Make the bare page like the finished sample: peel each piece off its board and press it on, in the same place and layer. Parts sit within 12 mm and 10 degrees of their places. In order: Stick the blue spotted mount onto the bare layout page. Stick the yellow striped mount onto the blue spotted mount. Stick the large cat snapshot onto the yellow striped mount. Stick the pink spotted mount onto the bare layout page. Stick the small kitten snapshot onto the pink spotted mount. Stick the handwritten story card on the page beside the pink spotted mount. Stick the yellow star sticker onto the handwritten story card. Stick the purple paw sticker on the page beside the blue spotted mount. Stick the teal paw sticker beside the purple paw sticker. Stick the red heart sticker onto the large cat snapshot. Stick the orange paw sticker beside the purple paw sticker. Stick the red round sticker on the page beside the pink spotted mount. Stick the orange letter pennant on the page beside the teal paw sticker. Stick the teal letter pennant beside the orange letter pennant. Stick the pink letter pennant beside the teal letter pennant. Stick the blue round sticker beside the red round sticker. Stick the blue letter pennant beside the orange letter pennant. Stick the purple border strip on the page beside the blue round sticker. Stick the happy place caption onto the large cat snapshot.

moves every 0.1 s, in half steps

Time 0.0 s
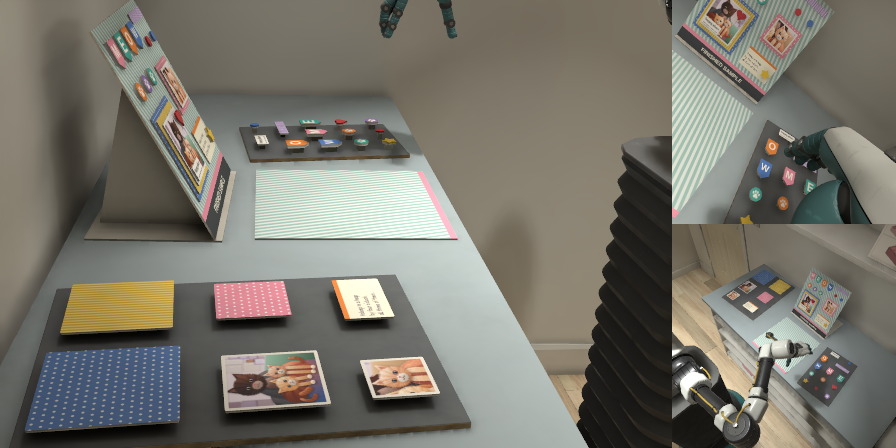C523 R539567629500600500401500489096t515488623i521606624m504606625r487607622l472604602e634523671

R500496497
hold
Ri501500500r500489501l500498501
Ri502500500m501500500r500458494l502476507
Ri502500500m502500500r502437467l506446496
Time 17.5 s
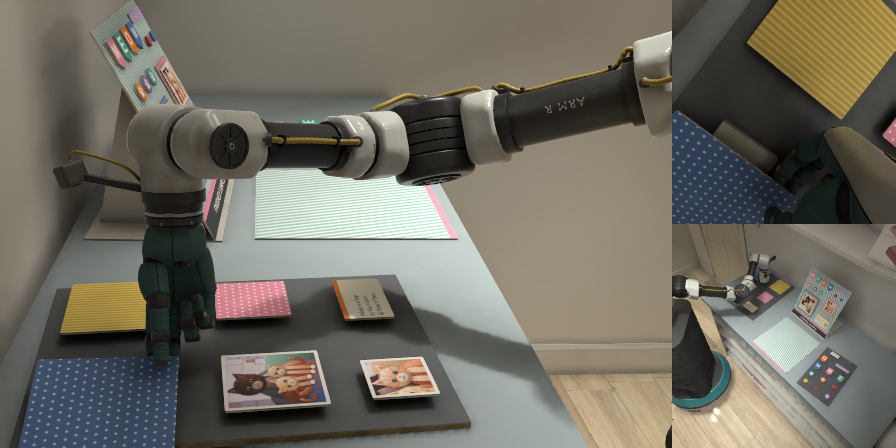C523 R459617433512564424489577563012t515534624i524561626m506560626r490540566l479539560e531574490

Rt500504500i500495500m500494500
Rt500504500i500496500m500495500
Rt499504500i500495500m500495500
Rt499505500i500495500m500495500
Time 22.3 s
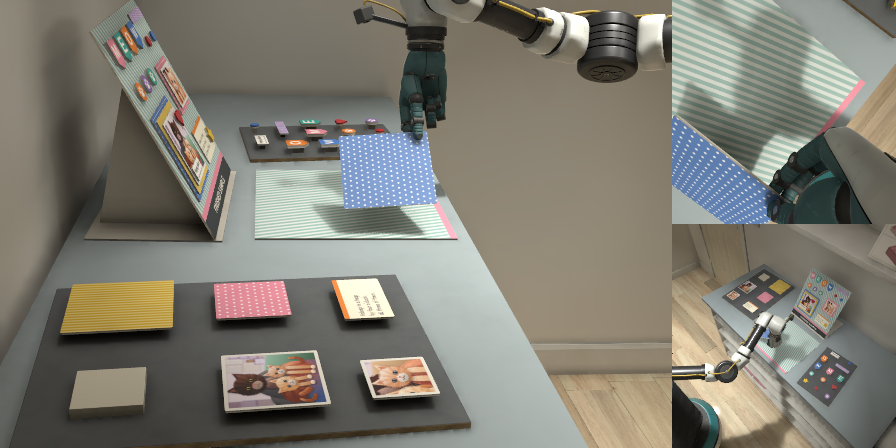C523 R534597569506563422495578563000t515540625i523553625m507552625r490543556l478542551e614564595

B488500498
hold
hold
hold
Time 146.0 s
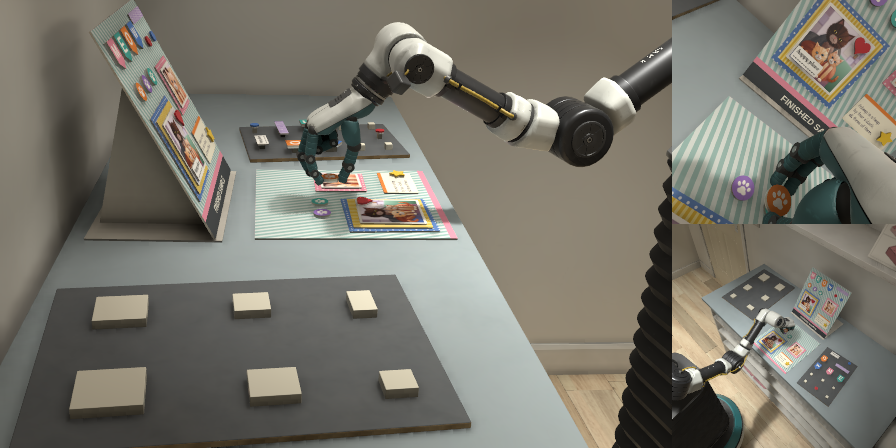C523 R500613560501600500400501490022t515528624i524565625m506565625r490543556l478542551e598593570

R493496414
R496496437498502501500
R498498456
R500498477t502508498
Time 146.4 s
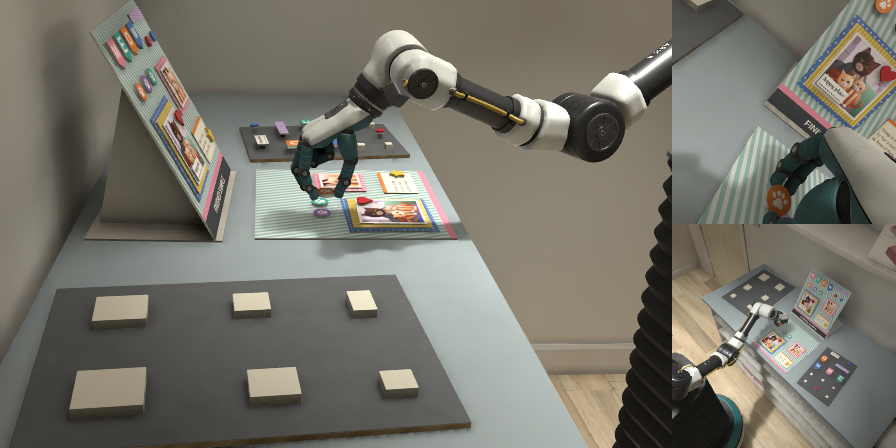C523 R499613546500600500400500492022t515528624i524565625m506565625r490543556l478542551e598588562

hold
R504496499
hold
hold
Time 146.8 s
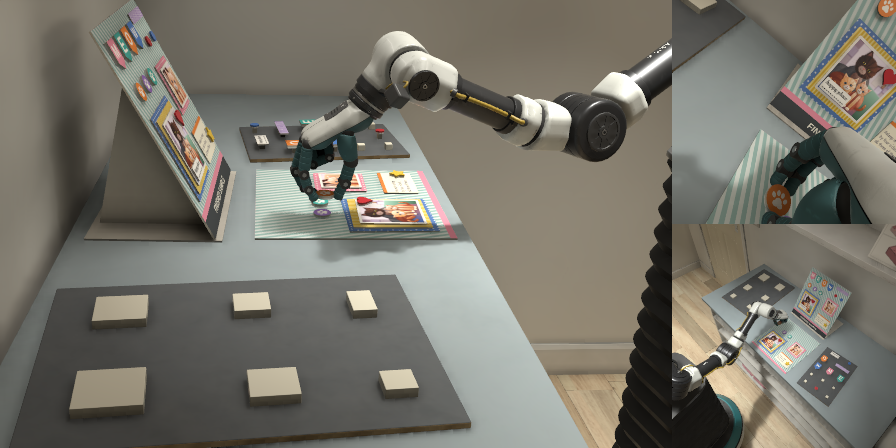C523 R499613545500600500400500492022t516528624i524565625m506565625r490543556l478542551e598588561

hold
R502496499
R502502499
R502512499
R503528500
R501538502
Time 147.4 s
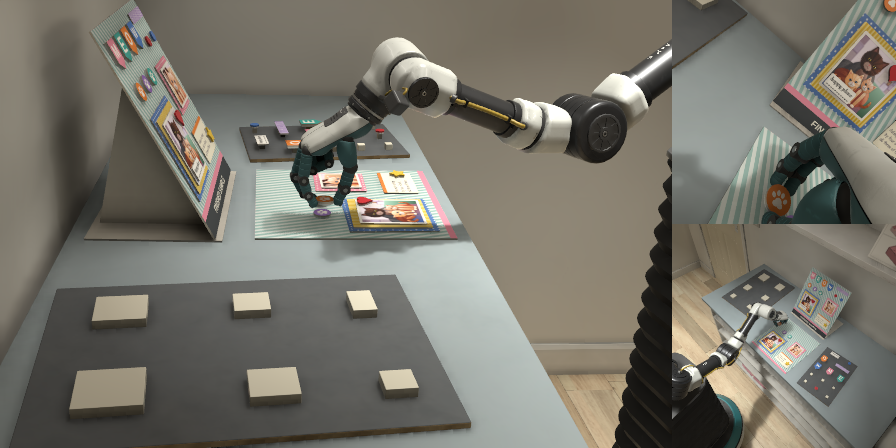C523 R499616545500600500400500492022t516528624i524565625m506565625r490543556l478542551e598589561

R503540500
R502534499
R502520499t500504499i500498500m500498500
Rt499500500i500499500m500499500
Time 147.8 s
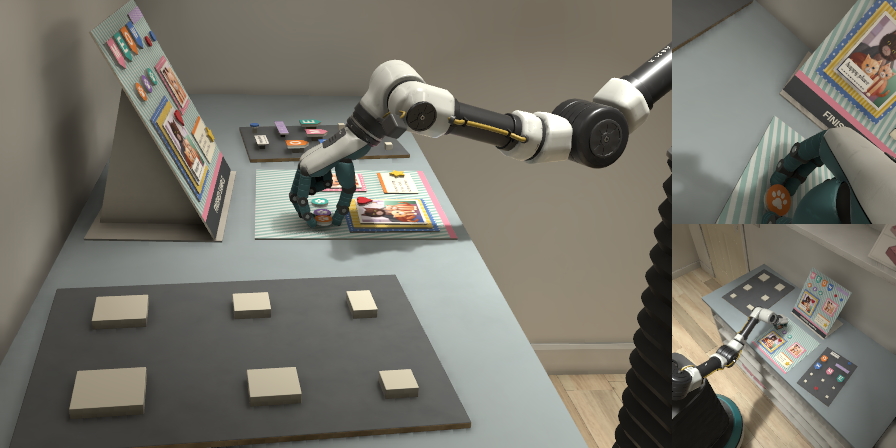C523 R499624545500600500400500492022t516528624i524565625m506565625r490543556l478542551e600591562

Rt500498500i500502500m500502500
Rt500496500i500504500m500504500
hold
Rt500498500i500502500m500502500r500499501l500499501
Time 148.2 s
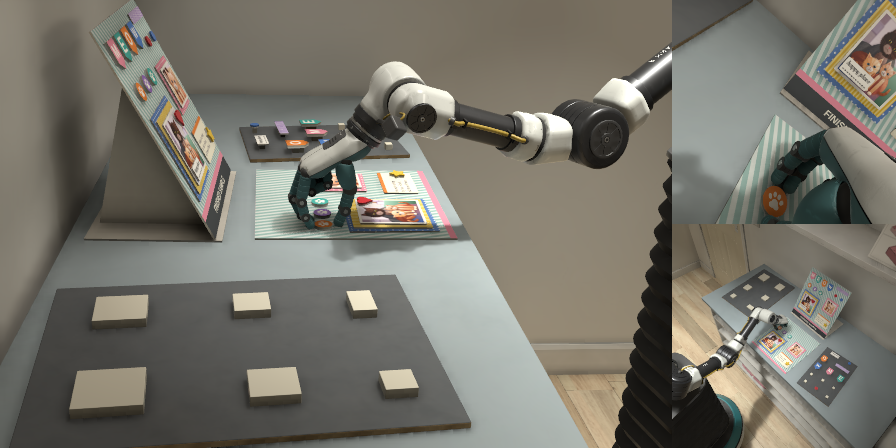C523 R499624545500600500400500492029t516524625i524569626m506568625r490543556l478542551e600591562

Rm500501500r500499502
Rr500498506l501498505
R502492499t499498500i500502500m500503500r500499504l501499504
R499484498r500499507
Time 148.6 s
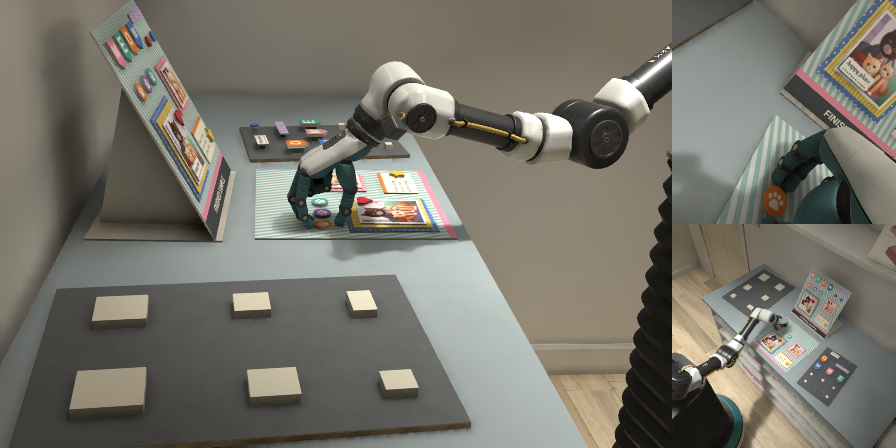C523 R499624545500600500400500492031t516523625i524570626m507570625r490541561l479540555e600591562

R489480499r500499505l500500502
R474486500r500499503
R469492499r500500502l500500502
R473498498r500500501
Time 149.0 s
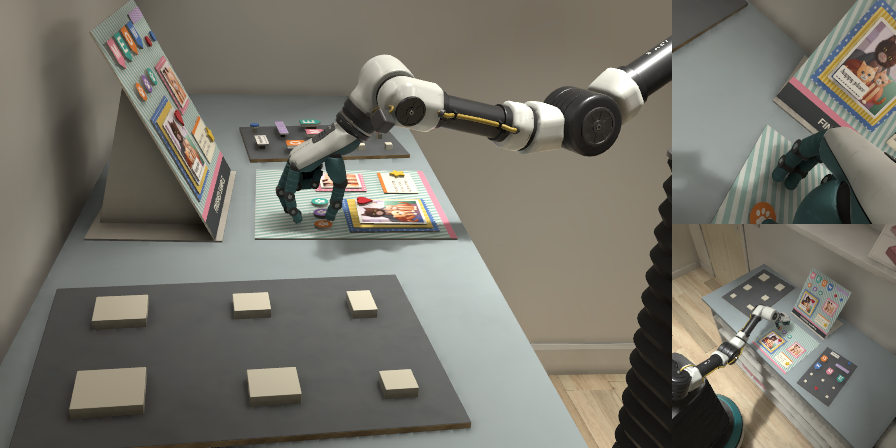C523 R494622545500600500400500492035t515522625i524571626m507572625r490540565l478540557e595585562

R486504498l500500502
R496510498
R503510500
Rl501499501
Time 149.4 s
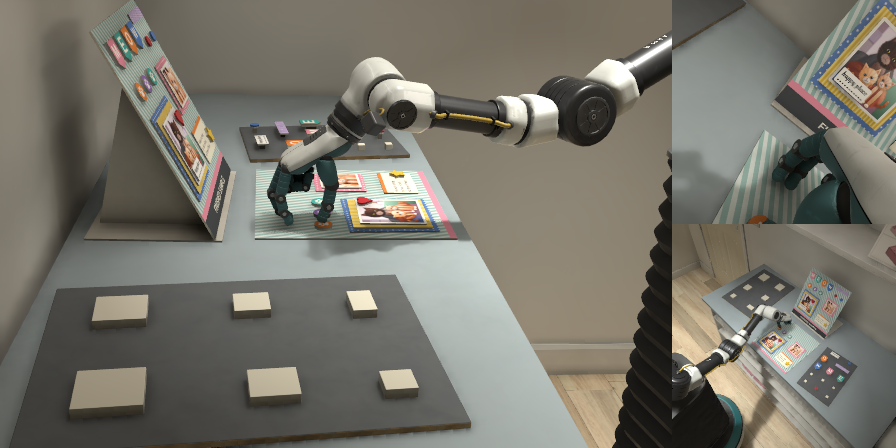C523 R491622545500600500400500492035t515521624i524571626m507572625r490540566l478540559e594582563

hold
Rt500501500
hold
R504500499
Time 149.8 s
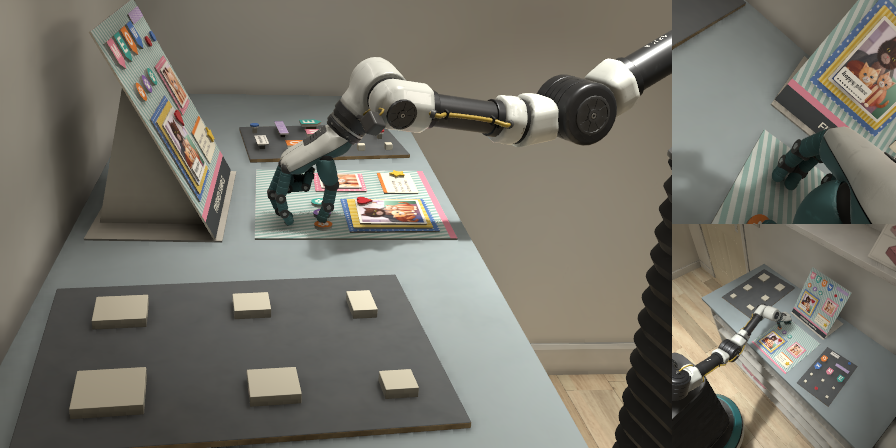C523 R492623545500600500400500492035t515522624i524571626m507572625r490540566l479539560e593582563

R504486499
R507472512501498502500t500502500i500498500m500499500
R512458534501494502500t500506499i499496499m500496499r500500498l500501498
R521460562500490500500t501509499i499494499m500495499r500500497l501500497
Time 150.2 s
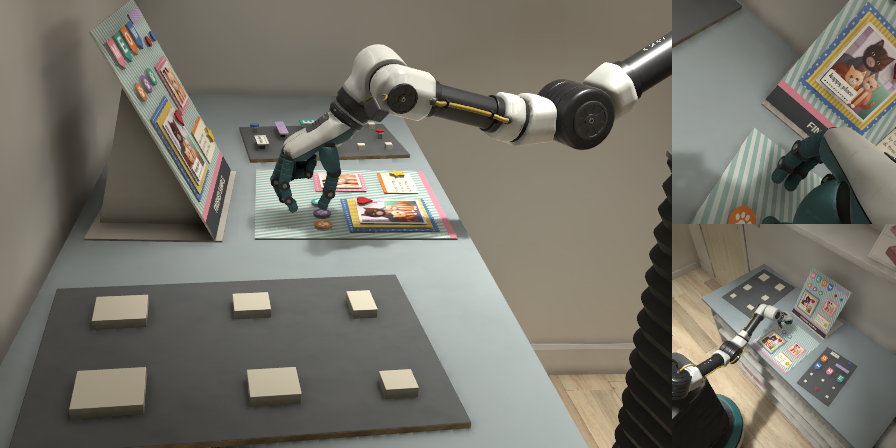C523 R492618548500600500401500490031t515524624i524569625m507571625r490540566l479539559e594584564

R529470584500488500500t500501500i500499500m500499500r499500500l500500501
R533482596500484500500t500503500i500498500m500498500r499500500l500500501
R534486601500484500500t499496501i500502501m500500501r500500502
R533488599500484500500i500501500l500500501
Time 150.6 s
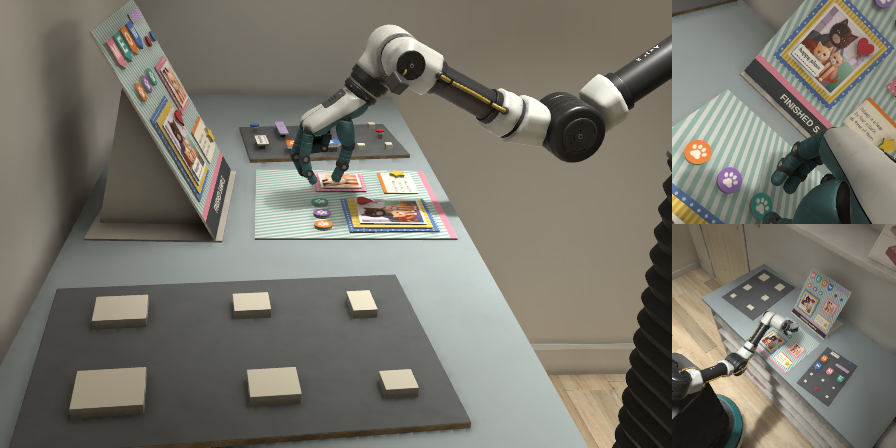C523 R498614568500600500402500480024t515528624i523567625m507568625r490540565l479539559e596593578

R533490599500484500500m500501500
R532490602502482499500t500499500
R532490602500482497500
R533492599499484498500
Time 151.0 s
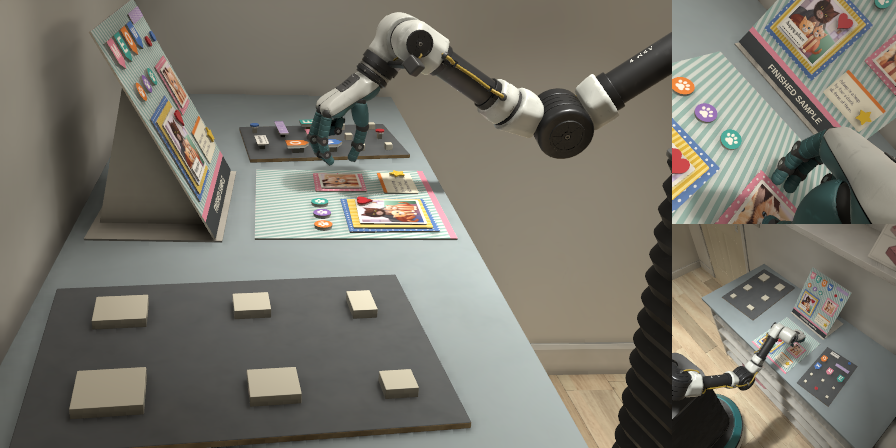C523 R505613592500600501406501466028t515525624i523568625m507568625r490540566l478539560e599597598

R534492601500484500500
R533492599500484500500
R532490602500484500500
R533490599500484500500
